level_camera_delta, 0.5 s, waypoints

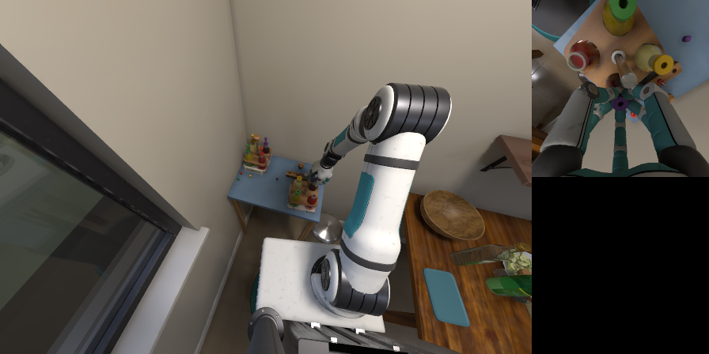R 261 789 503, -8 99 6, 30 -3 95, 21, tips 0 -18 145, 17 -6 145, 11 16 146, -11 15 145, -18 -6 145. Base. Camera 946, 0 83 55, 100 0 0

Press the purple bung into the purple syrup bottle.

R500515498500500500484t500513493i484504491m488486490r510485490l517507490 B500500500
